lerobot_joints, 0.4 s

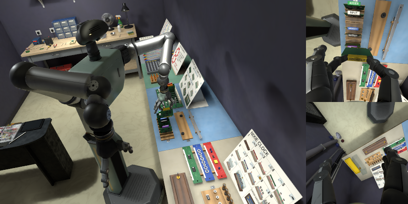R joints -6 139 1 94 -78 48 13, 429 -526 583, 0 0 -100, 0 100 0, 126, tips 0 -75 145, 23 74 147, 0 74 147, -23 74 147. L joints 96 48 -116 134 -73 -11 21, 354 211 244, -1 2 -100, 89 46 0, 44, tips 0 32 144, 23 -80 144, 0 -29 146, -23 -84 143. Torso joints 938. Base. Camera 789 -895 1188, -35 73 -59, 93 34 -13
{"right_j1.pos": -6.4, "right_j2.pos": 138.6, "right_j3.pos": 1.5, "right_j4.pos": 94.0, "right_j5.pos": -77.6, "right_j6.pos": 47.6, "right_j7.pos": 13.0, "right_grip.pos": 100, "right_thumb_x.pos": 0.0, "right_thumb_y.pos": -75.3, "right_thumb_z.pos": 145.1, "right_index_x.pos": 23.0, "right_index_y.pos": 73.6, "right_index_z.pos": 146.7, "right_middle_x.pos": 0.0, "right_middle_y.pos": 73.6, "right_middle_z.pos": 146.7, "right_ring_x.pos": -23.0, "right_ring_y.pos": 73.6, "right_ring_z.pos": 146.7, "left_j1.pos": 96.2, "left_j2.pos": 47.7, "left_j3.pos": -115.7, "left_j4.pos": 134.0, "left_j5.pos": -72.5, "left_j6.pos": -11.0, "left_j7.pos": 21.3, "left_grip.pos": 35, "left_thumb_x.pos": 0.0, "left_thumb_y.pos": 32.3, "left_thumb_z.pos": 144.3, "left_index_x.pos": 23.0, "left_index_y.pos": -80.4, "left_index_z.pos": 144.3, "left_middle_x.pos": 0.0, "left_middle_y.pos": -29.1, "left_middle_z.pos": 146.1, "left_ring_x.pos": -23.0, "left_ring_y.pos": -83.6, "left_ring_z.pos": 142.7, "t1.pos": 938.2, "forward.pos": 0.0, "left.pos": 0.0, "turn_left.pos": 0.0}

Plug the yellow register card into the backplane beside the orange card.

{"right_j1.pos": -6.7, "right_j2.pos": 138.7, "right_j3.pos": 1.5, "right_j4.pos": 93.5, "right_j5.pos": -77.5, "right_j6.pos": 47.7, "right_j7.pos": 12.8, "right_grip.pos": 100, "right_thumb_x.pos": 0.0, "right_thumb_y.pos": -75.3, "right_thumb_z.pos": 145.1, "right_index_x.pos": 23.0, "right_index_y.pos": 73.6, "right_index_z.pos": 146.8, "right_middle_x.pos": 0.0, "right_middle_y.pos": 73.6, "right_middle_z.pos": 146.8, "right_ring_x.pos": -23.0, "right_ring_y.pos": 73.6, "right_ring_z.pos": 146.8, "left_j1.pos": 100.5, "left_j2.pos": 64.9, "left_j3.pos": -118.3, "left_j4.pos": 133.4, "left_j5.pos": -74.4, "left_j6.pos": -8.4, "left_j7.pos": 3.7, "left_grip.pos": 23, "left_thumb_x.pos": 0.0, "left_thumb_y.pos": 13.2, "left_thumb_z.pos": 139.3, "left_index_x.pos": 23.0, "left_index_y.pos": -78.9, "left_index_z.pos": 144.5, "left_middle_x.pos": 0.0, "left_middle_y.pos": -0.1, "left_middle_z.pos": 136.1, "left_ring_x.pos": -23.0, "left_ring_y.pos": -77.1, "left_ring_z.pos": 144.7, "t1.pos": 937.3, "forward.pos": 0.0, "left.pos": -0.1, "turn_left.pos": 0.0}
